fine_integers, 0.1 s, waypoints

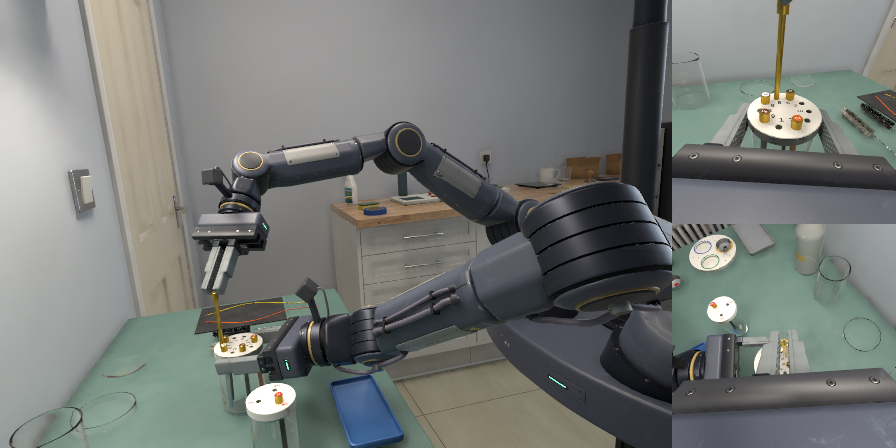R 716 -23 200, 32 65 -69, 90 -44 0, 9. L 696 -21 87, 89 -42 -16, -42 -91 0, 74. Camera 641 574 391, -19 -96 -19, -97 21 -8
71614,-2328,19999,-21744,-13516,-9349,880,69564,-2093,8673,21509,-4809,18261,7449

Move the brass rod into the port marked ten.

71523,-2371,21825,-21729,-13547,-9309,0,69475,-2056,8163,21659,-4841,18134,6458
